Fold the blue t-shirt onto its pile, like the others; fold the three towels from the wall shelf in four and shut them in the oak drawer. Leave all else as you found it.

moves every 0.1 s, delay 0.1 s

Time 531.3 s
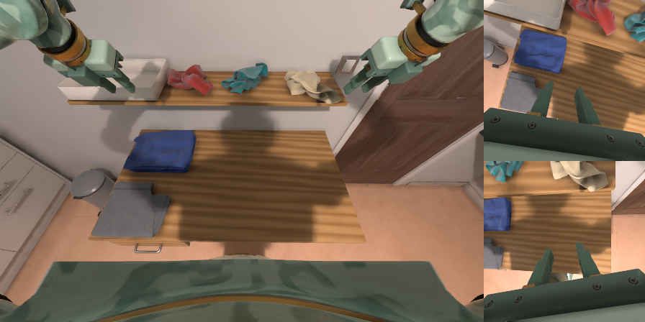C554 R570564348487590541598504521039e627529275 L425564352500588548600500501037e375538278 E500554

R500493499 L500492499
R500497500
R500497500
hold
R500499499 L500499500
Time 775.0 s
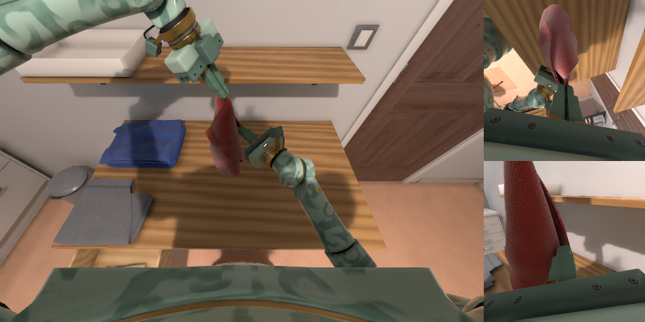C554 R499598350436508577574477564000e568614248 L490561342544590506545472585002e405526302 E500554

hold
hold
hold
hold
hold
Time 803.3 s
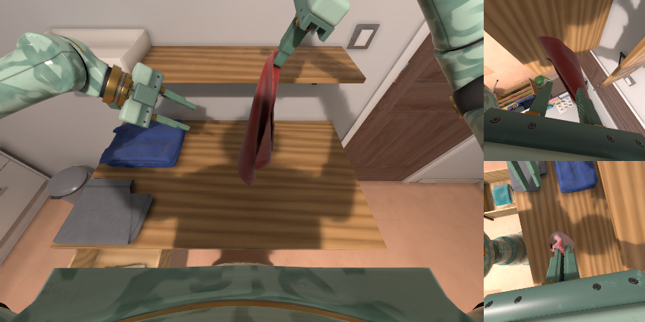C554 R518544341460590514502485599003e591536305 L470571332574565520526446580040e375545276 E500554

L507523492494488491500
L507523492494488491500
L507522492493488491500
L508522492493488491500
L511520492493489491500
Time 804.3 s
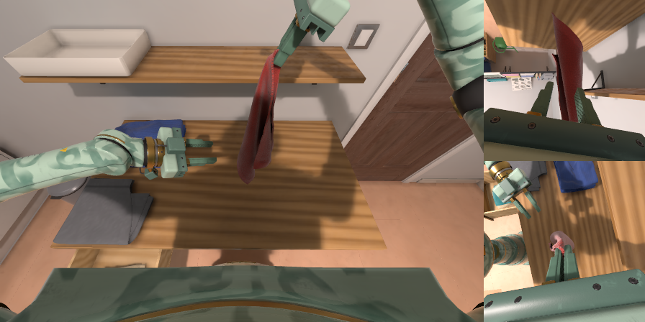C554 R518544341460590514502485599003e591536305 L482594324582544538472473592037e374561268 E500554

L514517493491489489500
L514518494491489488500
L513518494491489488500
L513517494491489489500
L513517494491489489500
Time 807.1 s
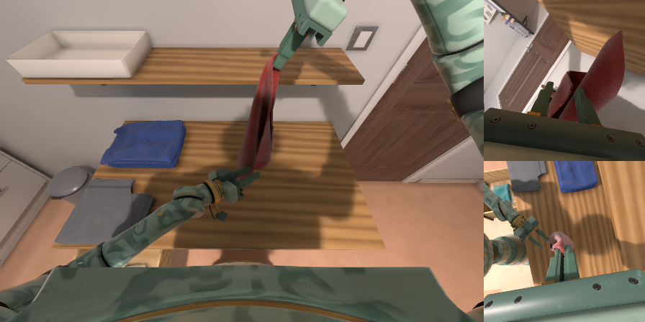C554 R518545342460590514502485599003e592537305 L510618325578524558438537569037e411608248 E500554

L506501504
L502500501
hold
hold
hold
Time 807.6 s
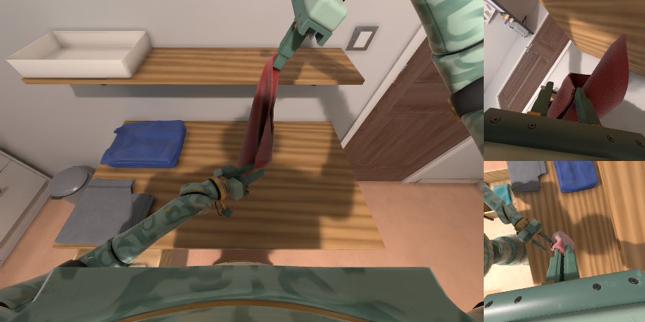C554 R518545342460590515502485599003e592537305 L513619328578524558437536569037e414609250 E500554

hold
hold
hold
hold
hold
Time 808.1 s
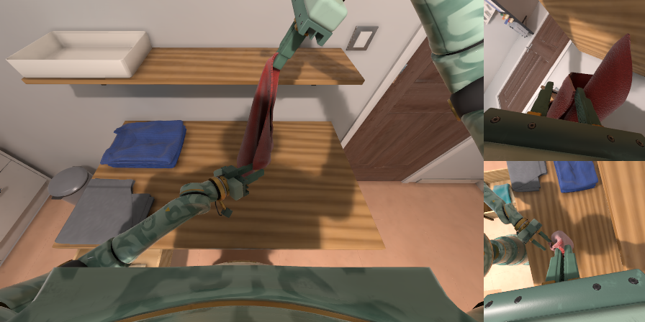C554 R518545342460590514502485599003e592537305 L513619328578524558437536569037e414609250 E500554

hold
hold
hold
hold
hold
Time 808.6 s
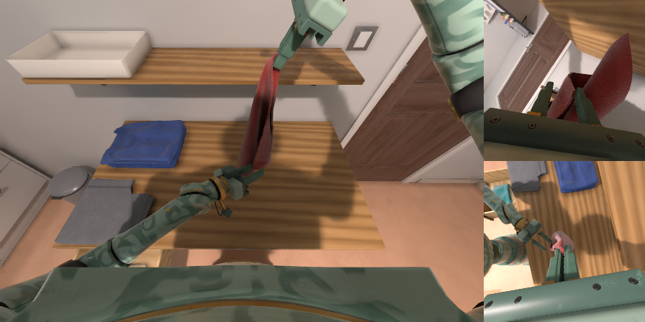C554 R518545342460590515502485599003e592537305 L513619328578524558437536569037e414609250 E500554

hold
hold
hold
L500500501
L501501503
L504502505
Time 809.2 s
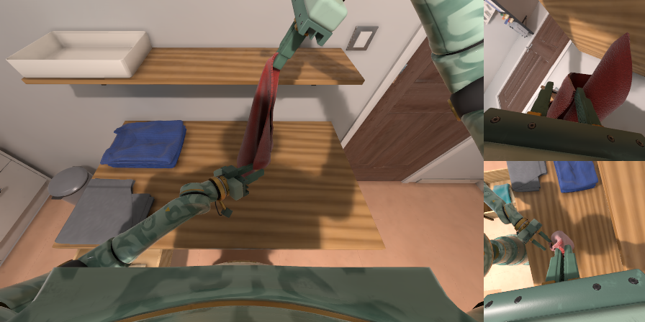C554 R518545342460590515502485599003e592537305 L513619328578524558437536569037e414609250 E500554

L507503506
L508503506
L508502505
L505501503
hold
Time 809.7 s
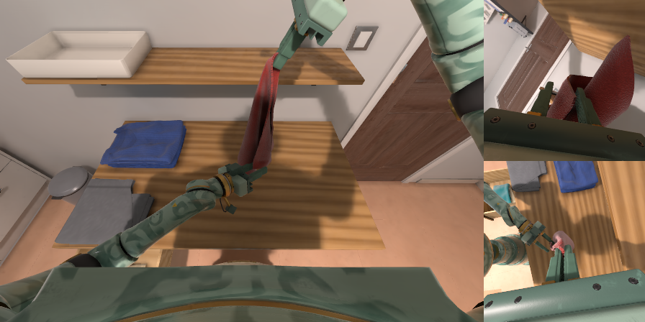C554 R518545342460590515502485599003e592537305 L516621331578524558437537569037e417609253 E500554

hold
hold
hold
hold
hold
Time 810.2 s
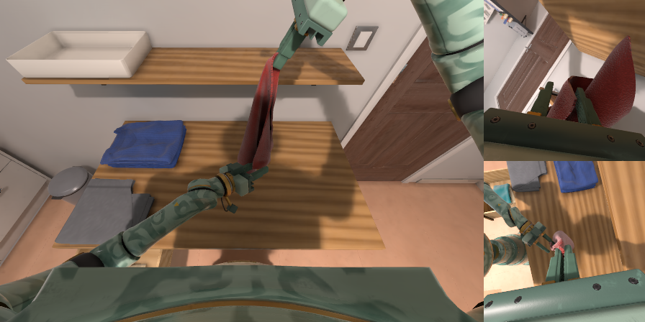C554 R518545342460590514502485599003e592537305 L517621331578524558437537569037e418609254 E500554

hold
hold
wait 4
L498500500500500500484
L496500501500500500462
L496500502
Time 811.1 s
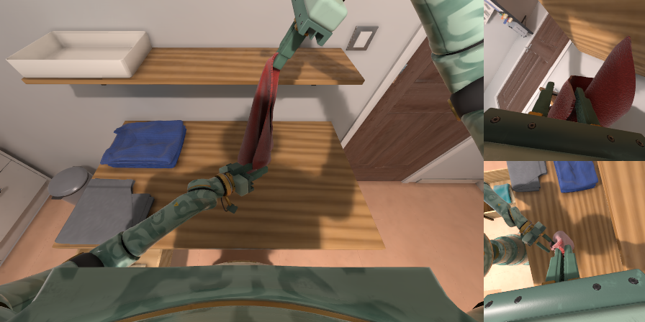C554 R518545342460590515502485599003e592537305 L516621331578524558437537569022e417609254 E500554

L496501502
hold
hold
hold
hold
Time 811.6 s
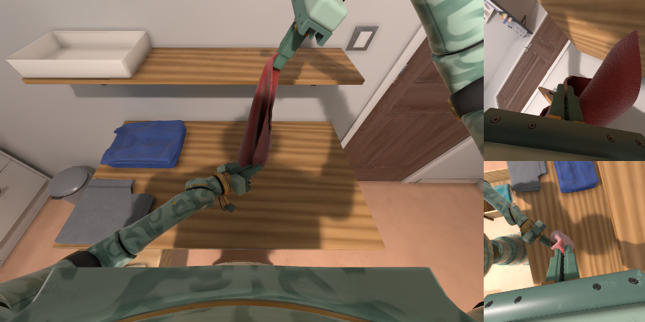C554 R518545342460590514502485599003e592537305 L515621332578524558437537569003e416609254 E500554

hold
hold
hold
hold
hold
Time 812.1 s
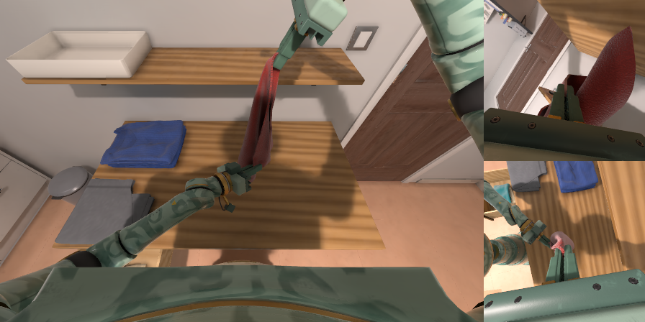C554 R518545342460590514502485599003e592537305 L515621332578524558437537569003e416609254 E500554

R505501499 L491492496501503504500
R509503498501500499500 L481485492502506509500
R511503497501500498500 L477483490502508511500
R511504497500500498500 L478483490502508511500
R512503498500500498500 L478482491501507511500
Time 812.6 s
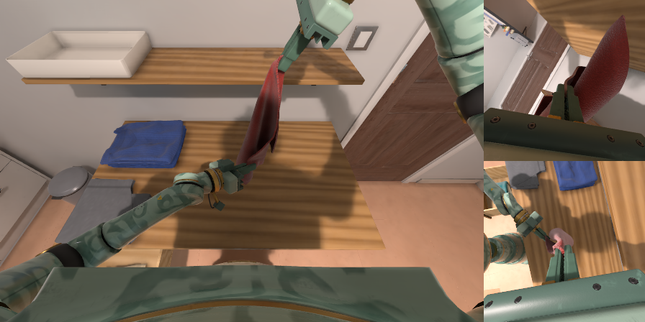C554 R521546341461591516502484599003e594537304 L508616330579531553439528574003e406603258 E500554

R512504498500500498500 L478482492501507511500
R515508497500500498500 L478480495502508513500
R517513497500500498500 L480477500502509515500
R519515497499500498500 L481476503502509516500
R519516497499500497500 L480476504502509517500
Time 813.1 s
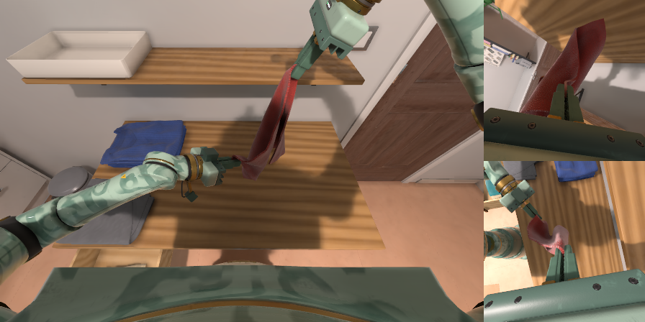C554 R528551340464592516502484599003e601539300 L497606327576547544445512582003e391587269 E500554

R518516497 L480476504502509517500
R518515497500500498500 L479475504501509516500
R519514497500500497500 L479475504501509516500
R519515497499500497500 L480475504502509517500
R514515496499500498500 L483479505501509516500
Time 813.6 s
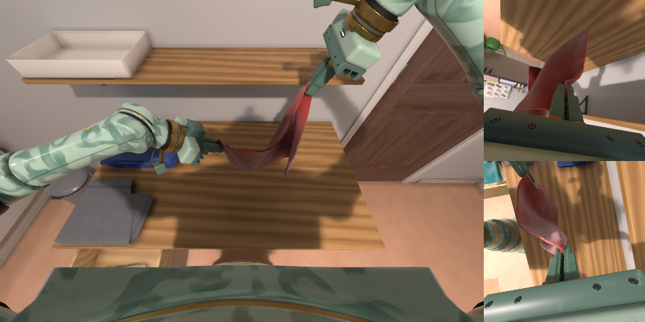C554 R539559339468594515501484599003e609543295 L485592329565568534458495590003e385567280 E500554

R509515496500500498500e507510493 L485483505499510515500
R508515496500500498500e505511494 L486484504499510514500
R507515495499500498500 L487484504499510514500
R508515495499500498500 L487484503499509515500
R508515496500500498500 L486484504499509515500
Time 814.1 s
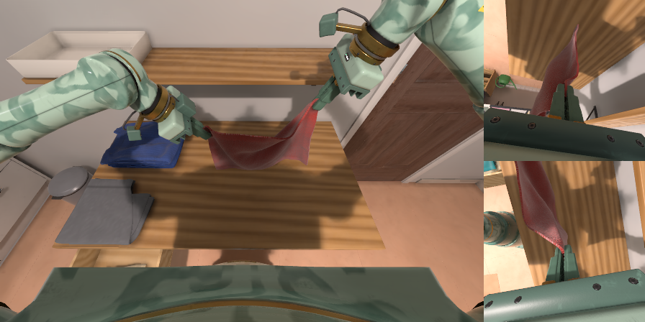C554 R544568336472595514501486599003e613548291 L477583332549584524477486596003e387553288 E500554

R508515495500500498500 L486484504499510514500
R507514495 L487484504499509513500
R504508497 L492490502500505509500
R501502499 L498496500500502503500
hold
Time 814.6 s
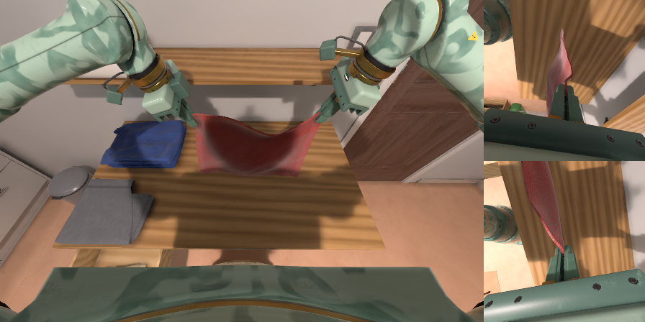C554 R548575335474596514501486599003e616551287 L471575334531594516496484599003e391542294 E500554

hold
hold
hold
hold
hold
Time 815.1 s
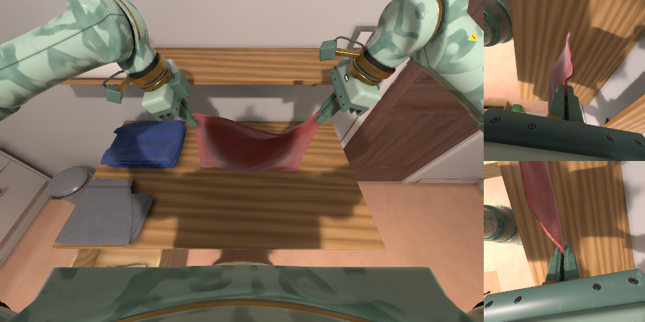C554 R548575334474596514501486599003e616551287 L471575334531594516496484599003e391542294 E500554

hold
hold
hold
hold
hold
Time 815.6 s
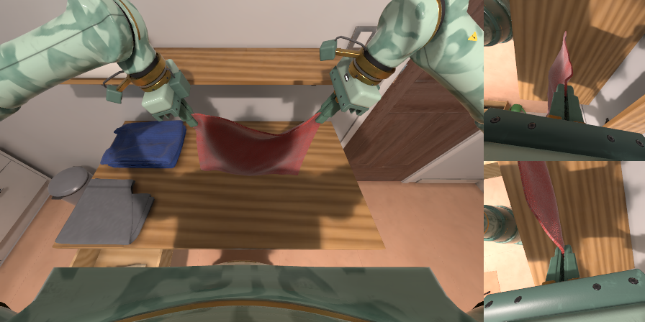C554 R548575335474596514501486599003e616551287 L471575334531594516496484599003e391542294 E500554

hold
hold
hold
hold
hold
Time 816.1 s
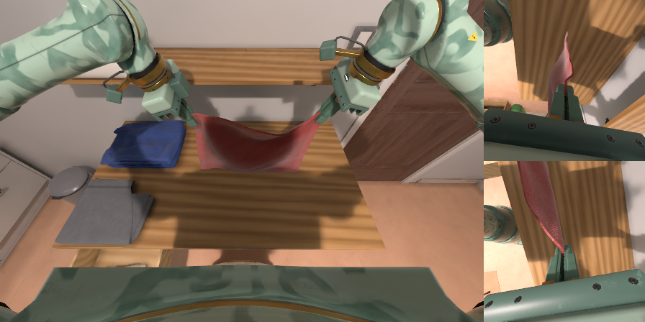C554 R548575335474596514501486599003e616551287 L471575334531594516496484599003e391542294 E500554

hold
hold
hold
hold
hold
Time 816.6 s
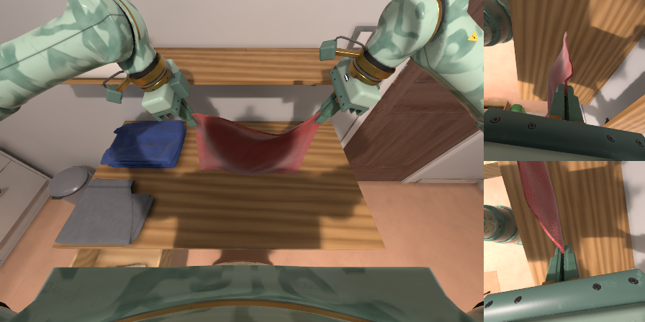C554 R548575334474596514501486599003e616551287 L471575334531594516496484599003e391542294 E500554

hold
hold
hold
hold
hold
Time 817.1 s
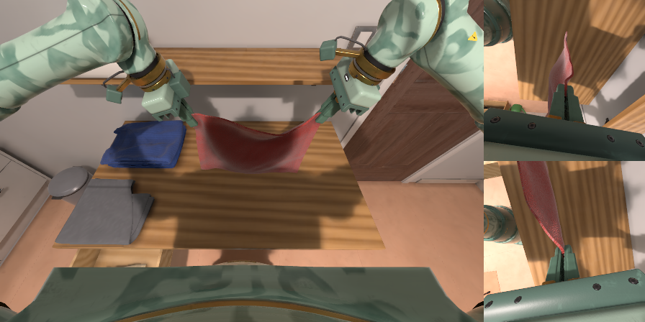C554 R548575334474596514501486599003e616551287 L471575334531594516496484599003e391542294 E500554

R504495493500500501500 L498495494
R508490487501500502500 L496490487
R510488484501499503500 L495487484
R509489485500499503500 L496488485
R506493492 L497493491
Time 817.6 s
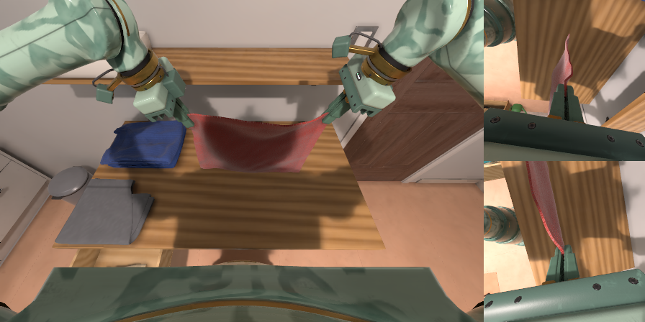C554 R551572330471595515501485599003e620550283 L469572329531594517496484599003e389539292 E500554

R502498498500500501500
hold
hold
R500499499
hold
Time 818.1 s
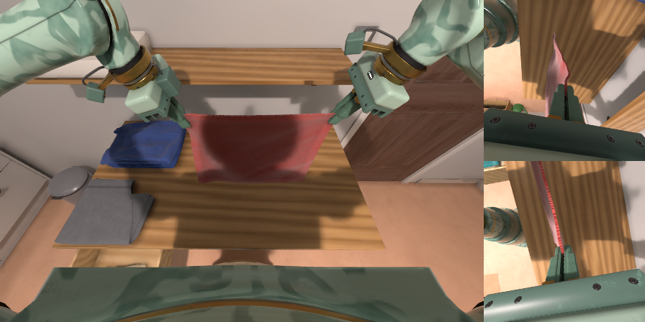C554 R552571328469594515501485599003e621550281 L469570327531594516496484599003e387538291 E500554

L500500500
R500503500e501501500 L500504500e500503501
R500510500e503503500 L500510500e500507501
R500517500e504508500 L500516500e499513502
R500522500499500500500e504514501 L500521500e499518502
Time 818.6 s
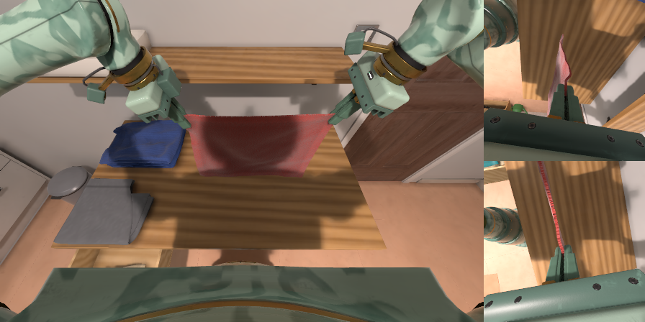C554 R552571328469594515501485599003e622548280 L469570327531594516496484599003e387538291 E500554

R500526500e503518500 L500526500e498521502
R500524500e503517500 L500524500e498519502
R500521499e503517500 L499522499e498519503
R500520499e503518502 L499520499e499519503
R500520500e502519502 L500520500499500500500e499519504
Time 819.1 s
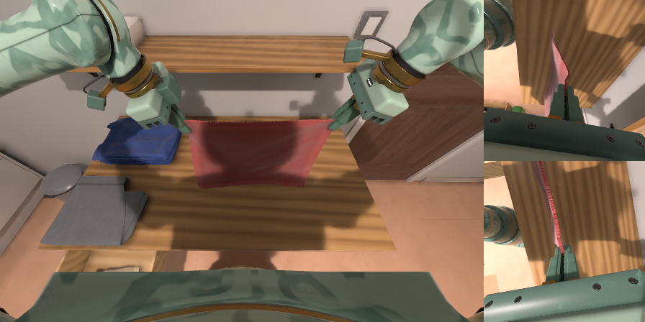C554 R552573325469594514502485599003e624546278 L469572324531594516496484599003e386537290 E500554

R500519500e502518502 L500519500e499518504
R500519500e502517502 L500519499e499518504
R500518499e502518502 L500519499e498518504
R500518499e502518502 L500518500e499517504
R500518499e502517502 L500517500e498517504
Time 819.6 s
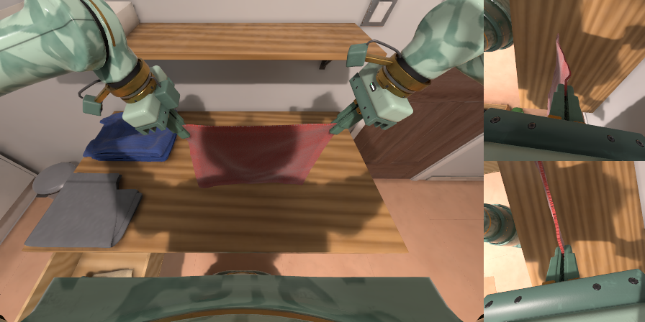C554 R552572322469594514502485599003e625545275 L469572321531594515496485599003e386536288 E500554

R500517499e503517502 L500517499e498517504
R500515499e502516503 L500515498e498515504
R500510499e502514503 L499510499e498512504
L499504499501501500500e500505502
R500500499 L500500499
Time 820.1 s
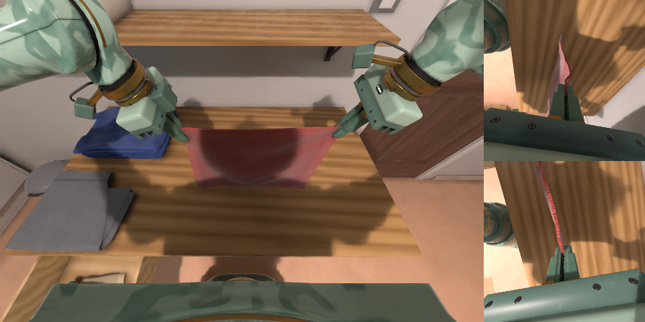C554 R552571318469594514502485599003e626543273 L469570317531594516496485599003e385534286 E500554

hold
hold
hold
hold
R500500499501500500500
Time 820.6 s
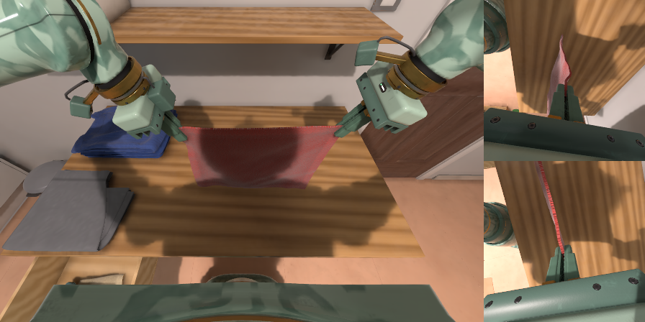C554 R552570317469594514502486599003e626543273 L469569317531594516496484599003e384533286 E500554

hold
hold
hold
hold
hold
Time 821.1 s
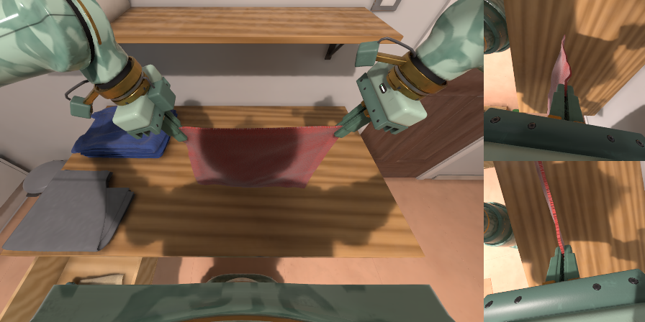C554 R552570317469594515502485599003e626543273 L469570317531594516496484599003e384533286 E500554

hold
hold
hold
hold
hold
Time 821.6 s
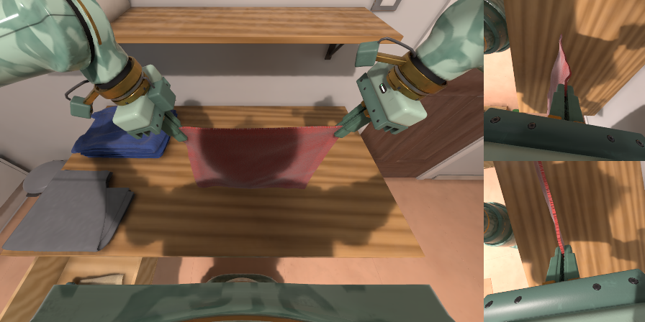C554 R552570317469594515502485599003e626543273 L469570317531594516496484599003e384533286 E500554

hold
hold
hold
hold
hold
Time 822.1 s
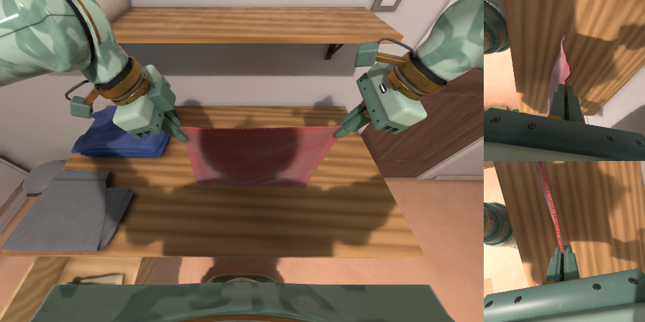C554 R552570317469594515502485599003e626543273 L469570317531594516496484599003e384533286 E500554

hold
hold
hold
hold
hold
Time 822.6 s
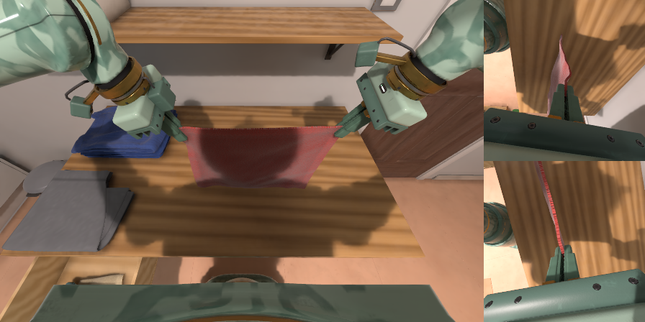C554 R552570317469594515502485599003e626543273 L469570317531594516496484599003e384533286 E500554

hold
hold
hold
hold
hold
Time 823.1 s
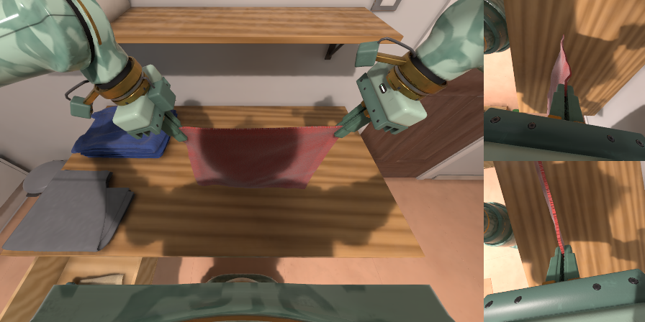C554 R552570317469594515502485599003e626543273 L469570317531594516496484599003e384533286 E500554

hold
hold
hold
hold
hold
R500508490500499499500 L501508489499500501500
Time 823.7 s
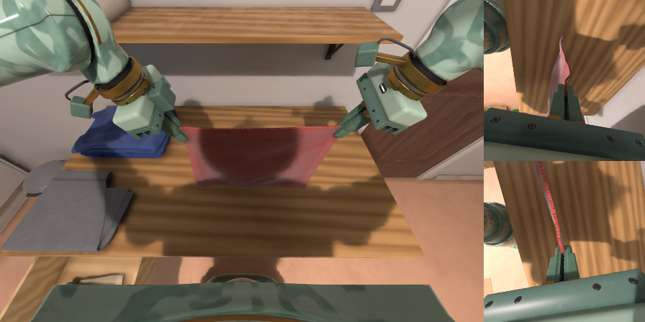C554 R552570317469594515502485599003e626543273 L469570317531594516496484599003e384533286 E500554

R499516483500499498500 L502516482498499502500
R499517490500499498500 L502518489499500503500
R500516502499500498500 L501517501499500502500
R500516509499500498500 L500517508499500502500
R499515510499500498500 L500516509499500502500
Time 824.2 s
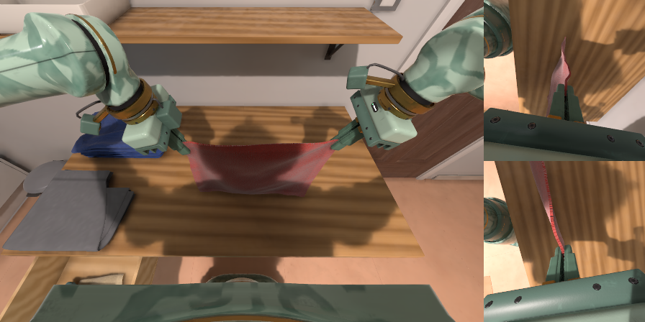C554 R552577314472595514501485599003e627546271 L469577313528595515496486599003e385536287 E500554

R500513512 L500513512
R500511516 L500510516
R500510519 L499510519
R500510519 L499510519
R500510518 L500510519
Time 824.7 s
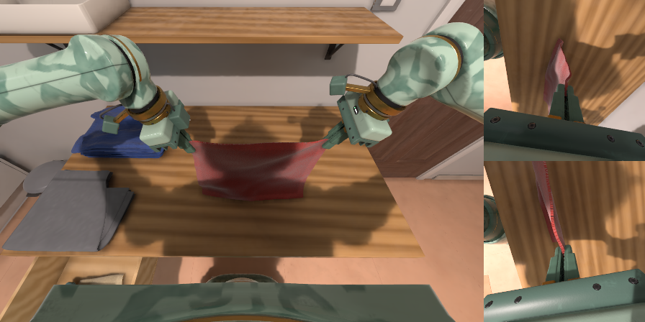C554 R552584322474596513500487599003e624548275 L469584321526596513496487599003e388541289 E500554

R500510518 L500510518
R500513519 L500514518500500500500
R500517519500500500500 L500517519499500500500
R499519518 L500519519
R500519518500500500500 L499519518499501500500
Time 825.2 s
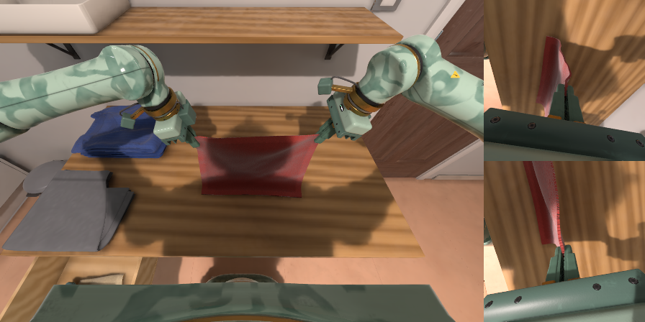C554 R552592332473596513500487599003e620552279 L469592331526596512496488599003e391546291 E500554

R500519518 L499519518
R500519519499499499500 L499519519499500499500
R499519519 L500518518
R499518519500500500500 L500519518499500500500
R500519518 L500519518
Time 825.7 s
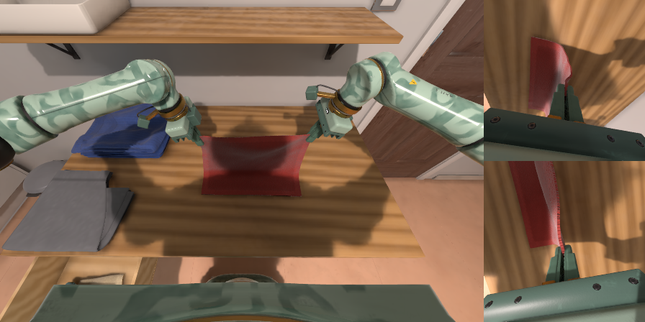C554 R551603343474596511499488599003e615556284 L469603342527596510497491600003e396552294 E500554

R500519518500500500500 L500519518499500500500
R500519518499500500500 L500518518
R500517517 L499517517499500500500
R500510510 L499511511
hold
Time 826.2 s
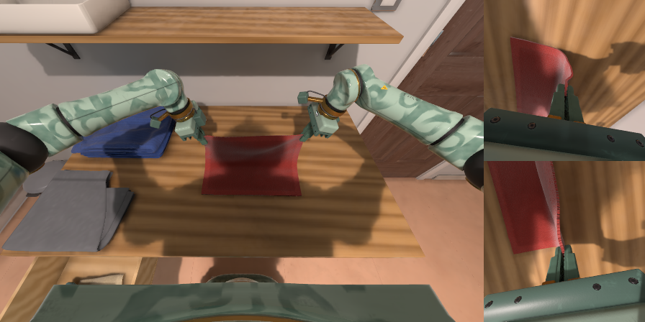C554 R551613353474596510500490599003e608560288 L469613352526596507497493600003e403558297 E500554

R500499499
hold
hold
hold
hold
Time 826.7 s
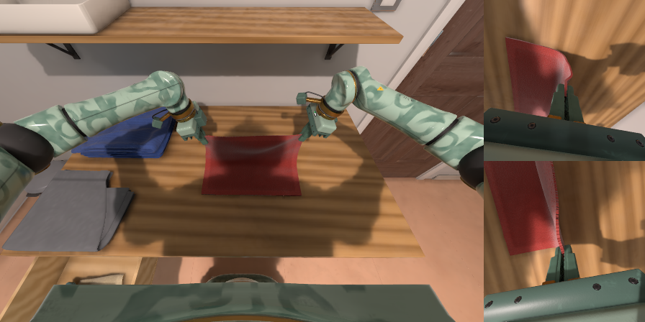C554 R551614354474596510500489599003e607560289 L469614353526596508497493600003e404558297 E500554

hold
hold
hold
hold
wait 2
R499505490502500501500 L499505491505500501500
